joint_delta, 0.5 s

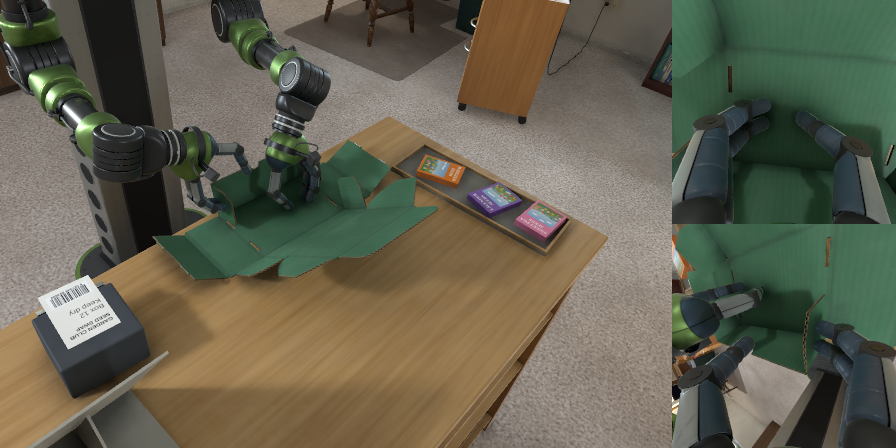R joints 8 -6 103 75 -91 89, 458 -85 81, 16 56 -81, -2 -82 -57, 67, tips 0 -42 145, 12 42 146, -12 42 146. L joints -19 4 95 32 -78 99, 520 32 21, 25 5 -97, -5 -100 -7, 28, tips 0 22 145, 12 -23 146, -12 -24 146. Torso joints 693. Base. Camera 1101 -571 746, -45 57 -68, 73 68 9

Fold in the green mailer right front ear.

R408479497493596501498t500499500i500498500m500498500 L499500491495505498505t500505502i500500501m500501501 B500500500
